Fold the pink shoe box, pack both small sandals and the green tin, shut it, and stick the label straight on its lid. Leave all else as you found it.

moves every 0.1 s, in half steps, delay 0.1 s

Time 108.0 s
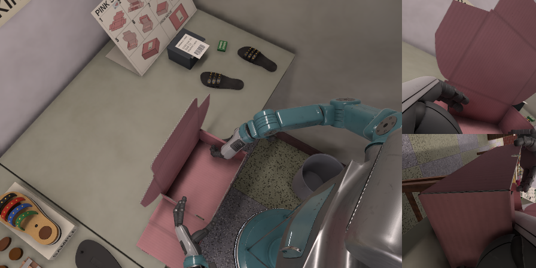C567 R514749345452578541443508418006t516537624i521557625m504558625e617718363 L498734286546526585587507451096t511507622i521394624m505395626e552729188

Lt499498501m494494499
Lt501498501
Lt502499501
Lt503499500
Lt503499500m494495498
hold
Lt502499500
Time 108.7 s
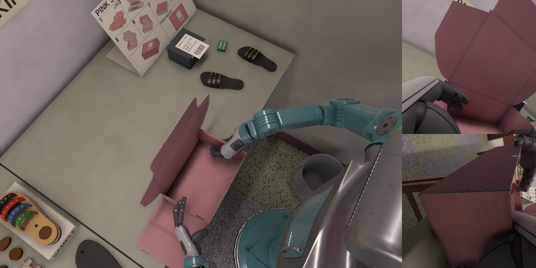C567 R514749345453578541443508418006t516537624i521557625m504558625e616718363 L498734286546526585587507451096t516507623i522394624m504394625e552729188

Lt502500500
Lm494494498
Lt502500500
Lt500502501
Lt500504501
hold
Lt499502500m493494499
Lt499500500
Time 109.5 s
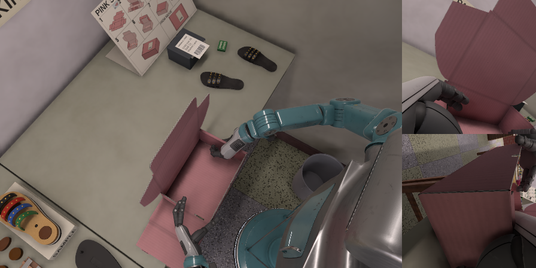C567 R514749345453578541443509418006t516537624i521557625m504558625e616718363 L498734286546526585587507451096t516513623i522394624m504393625e552729188

hold
Rt500508498i500496499m500498499 L499510501497502494500
R505534506t500507498 L504510499496502493500
Rt500506498i500497499 L506512497t499499500
R505536506 Lt500499500m494499499
Rt500505498i500498499m500499499 Lm494501500
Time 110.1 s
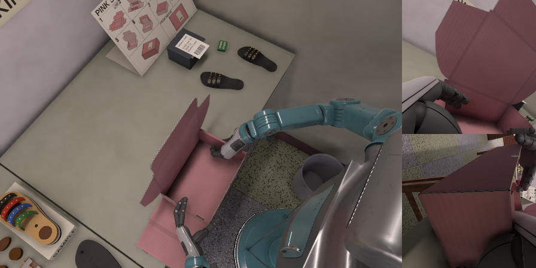C567 R514749345452578541443508418006t516537624i521557625m504558625e617718362 L499734285547525585587506451096t515512623i522394624m504388624e553729187

Lm494503500
Lm494503500
Rt499505499 Lm494504501
Lm494504501
hold
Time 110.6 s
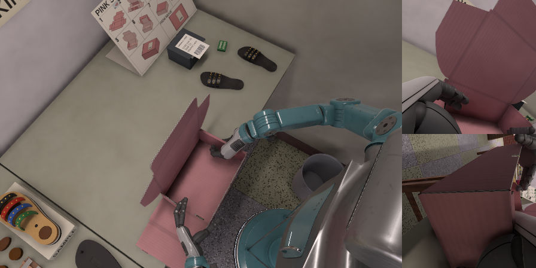C567 R514749345452578541443508418007t516536624i521558625m504559625e617718362 L499734285547525585587506451096t515512623i522394624m504391625e553729187

Lm495503500
Rm500499500 Lm495502500
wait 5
Lm496501501
hold
hold
hold
Lm496500500
hold
hold
Lm496500499
hold
Lm496499499
hold
hold
hold
hold
Lm496499500
hold
Lm497498500
hold
hold
hold
hold
